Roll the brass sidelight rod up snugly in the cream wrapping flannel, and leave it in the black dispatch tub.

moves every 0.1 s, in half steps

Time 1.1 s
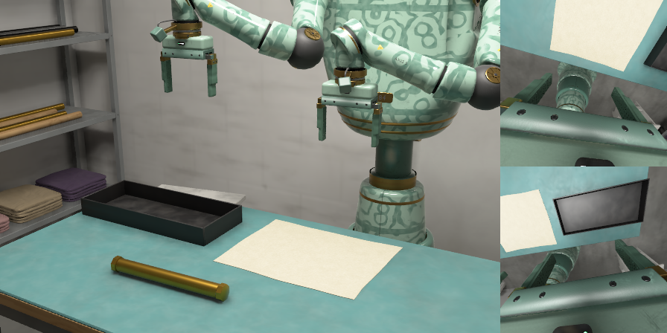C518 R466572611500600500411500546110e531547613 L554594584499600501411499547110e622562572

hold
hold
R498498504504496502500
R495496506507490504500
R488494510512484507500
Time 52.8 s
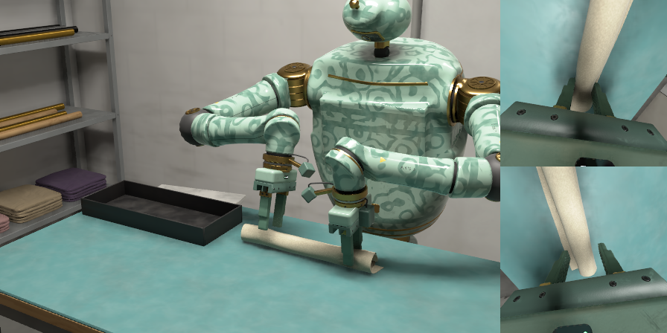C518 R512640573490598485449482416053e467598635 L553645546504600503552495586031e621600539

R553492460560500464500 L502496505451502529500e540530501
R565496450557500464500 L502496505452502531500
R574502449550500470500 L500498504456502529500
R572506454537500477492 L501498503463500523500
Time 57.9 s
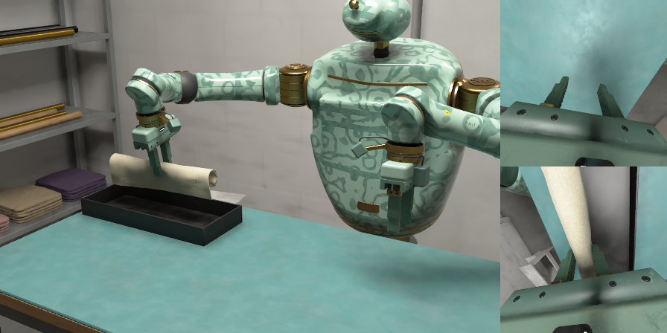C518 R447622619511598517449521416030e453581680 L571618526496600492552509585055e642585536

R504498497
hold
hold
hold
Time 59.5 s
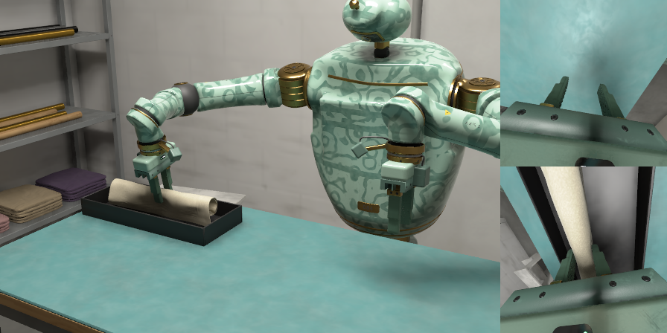C518 R446640617511598518449521416030e453589679 L571618526496600492552509585055e642585536

R483530473
R484524474
R489522478
R490518484
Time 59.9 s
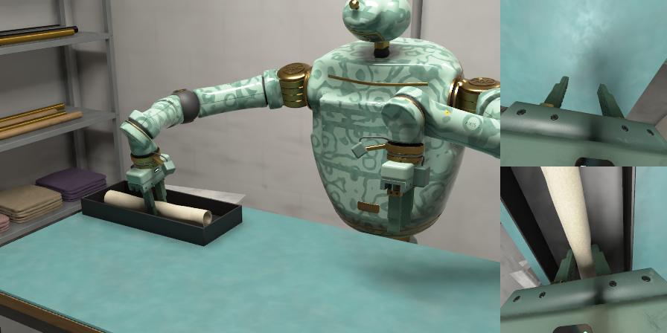C518 R443645612511598518449521416030e454593673 L571618526496600492552509585055e642585536

R495512493
hold
hold
hold
hold
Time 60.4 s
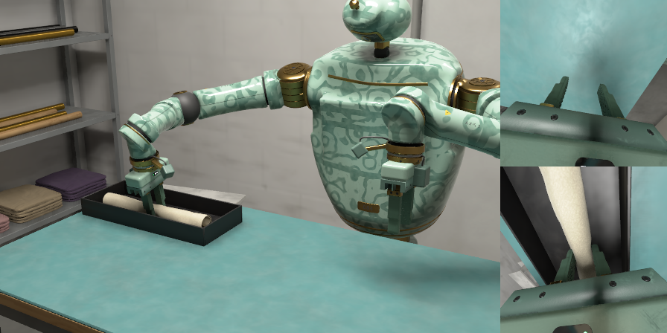C518 R442647611511598517449521416030e454594672 L571618526496600492552509585055e642585536

R500500500500500500516
hold
hold
R502498501
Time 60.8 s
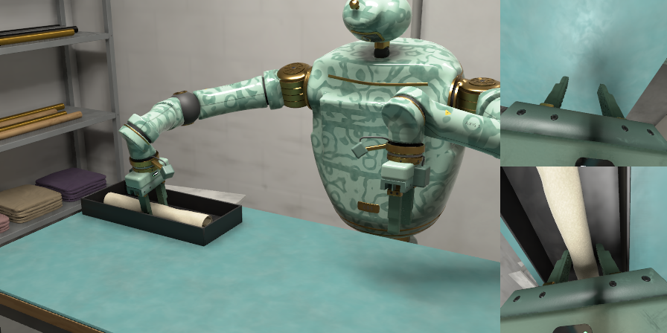C518 R442647611511598518449521416046e454594671 L571618526496600492552509585055e642585536

R502494501500500500509
R499476497
R497454494500500500505
R495436493
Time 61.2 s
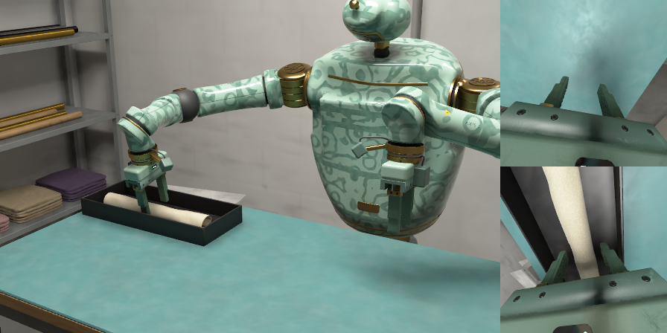C518 R442642610511598518449521416060e454591671 L571618526496600492552509585055e642585536

R496426495
R499416497
R500406500
R502404501e499430493
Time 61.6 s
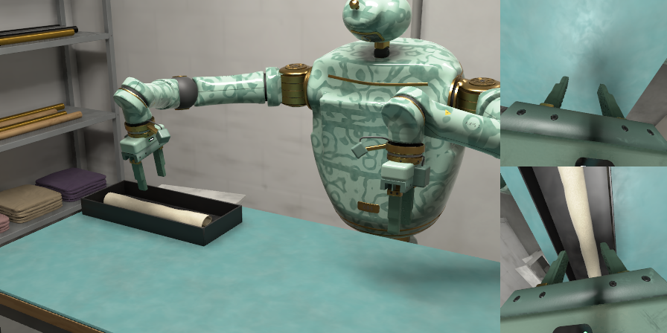C518 R441623609511598517449520416060e453583669 L571618526496600492552509585055e642585536

R501408503e503422499
R501440503e504446502
hold
hold
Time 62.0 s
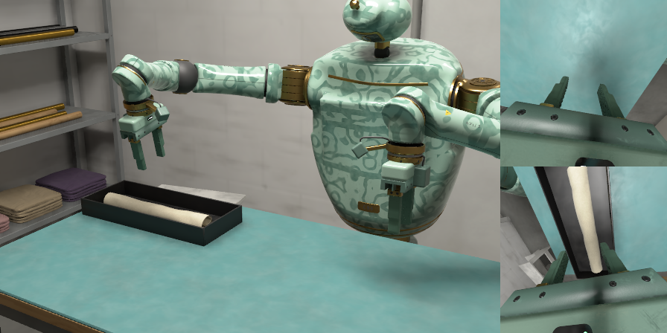C518 R441613610511598517449520416060e453572669 L571618526496600492552509585055e642586536

hold
hold
hold
hold
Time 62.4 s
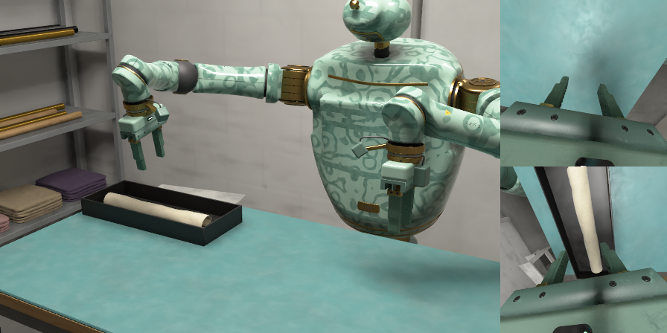C518 R441613610511598517449521416060e453572669 L571618526496600492552509585055e642585536

hold
hold
hold
hold
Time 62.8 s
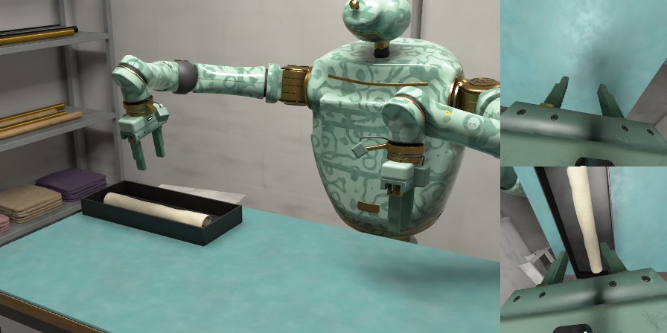C518 R441613610511598517449521416060e453572669 L571618526496600492552509585055e642585536

done
